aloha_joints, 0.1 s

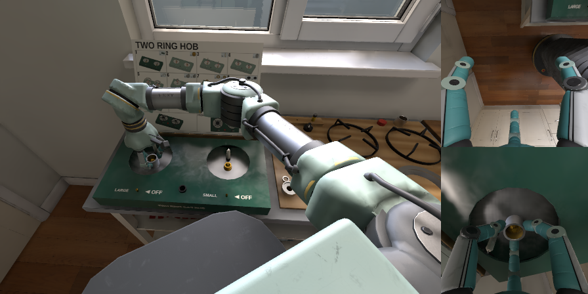R joints 81 7 -86 73 -136 110 113, 550 9 50, 1 0 -100, -12 99 0, 32, tips 0 -25 147, 21 13 147, -19 10 146. L joints 125 64 -104 106 -117 129 -93, 419 371 285, 0 0 -100, 0 -100 0, 142, tips 0 82 147, 71 -41 147, -71 -41 147. Torso joints 305. Base. Head -25 49. Camera 97 -31 557, 59 -28 -75, -43 -90 0
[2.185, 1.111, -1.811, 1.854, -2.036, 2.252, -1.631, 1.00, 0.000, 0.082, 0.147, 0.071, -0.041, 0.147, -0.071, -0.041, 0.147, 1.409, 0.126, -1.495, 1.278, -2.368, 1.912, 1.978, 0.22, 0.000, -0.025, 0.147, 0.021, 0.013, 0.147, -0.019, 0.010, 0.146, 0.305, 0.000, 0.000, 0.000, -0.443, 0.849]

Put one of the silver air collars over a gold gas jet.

[2.185, 1.111, -1.811, 1.854, -2.036, 2.253, -1.631, 1.00, 0.000, 0.082, 0.147, 0.071, -0.041, 0.147, -0.071, -0.041, 0.147, 1.411, 0.127, -1.492, 1.274, -2.360, 1.917, 1.971, 0.24, 0.000, -0.027, 0.147, 0.022, 0.014, 0.147, -0.020, 0.011, 0.146, 0.305, 0.000, 0.000, 0.000, -0.443, 0.849]
